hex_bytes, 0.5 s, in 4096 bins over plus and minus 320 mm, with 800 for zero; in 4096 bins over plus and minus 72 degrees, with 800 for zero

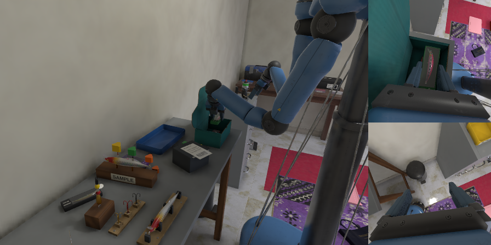R 480 409 1532, -33 89 32, 62 -6 79, 94. L 195 441 1180, 23 82 52, 92 0 -40, 39. Base. Camera 1402, 1 38 93, 100 -4 0

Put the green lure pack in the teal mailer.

8008008008008008000007117BA96680B81880C9A1800800800
